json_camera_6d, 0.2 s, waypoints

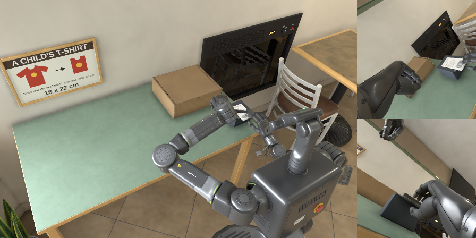R 386 3 1547, -49 -41 76, -9 -85 -52, 27, tips 15 26 124, 21 68 125, 4 68 125, -13 68 122, -27 71 109. L 204 -44 1374, -4 39 92, -1 92 -39, 0, tips 15 -42 124, 22 -52 126, 4 -50 125, -13 -51 122, -27 -53 109. Base. Camera 1157, 4 -70 -71
{"right": {"position": [0.386, 0.003, 1.547], "rotation": [-0.865, 0.327, -0.381, -0.092, -0.849, -0.520], "gripper": 0.027, "thumb": [0.015, 0.026, 0.124], "index": [0.021, 0.068, 0.125], "middle": [0.004, 0.068, 0.125], "ring": [-0.013, 0.068, 0.122], "little": [-0.027, 0.071, 0.109]}, "left": {"position": [0.204, -0.044, 1.374], "rotation": [0.999, 0.028, 0.031, -0.014, 0.920, -0.393], "gripper": 0.000, "thumb": [0.015, -0.042, 0.124], "index": [0.022, -0.052, 0.126], "middle": [0.004, -0.050, 0.125], "ring": [-0.013, -0.051, 0.122], "little": [-0.027, -0.053, 0.109]}, "base": [0.000, 0.000, 0.000]}

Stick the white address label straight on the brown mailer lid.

{"right": {"position": [0.382, -0.003, 1.551], "rotation": [-0.865, 0.327, -0.381, -0.092, -0.849, -0.520], "gripper": 0.021, "thumb": [0.015, 0.030, 0.123], "index": [0.021, 0.065, 0.125], "middle": [0.004, 0.066, 0.125], "ring": [-0.013, 0.064, 0.122], "little": [-0.027, 0.066, 0.109]}, "left": {"position": [0.204, -0.044, 1.374], "rotation": [0.999, 0.028, 0.030, -0.013, 0.919, -0.393], "gripper": 0.000, "thumb": [0.015, -0.046, 0.123], "index": [0.021, -0.049, 0.125], "middle": [0.004, -0.050, 0.125], "ring": [-0.013, -0.051, 0.122], "little": [-0.027, -0.053, 0.109]}, "base": [0.000, 0.000, 0.000]}
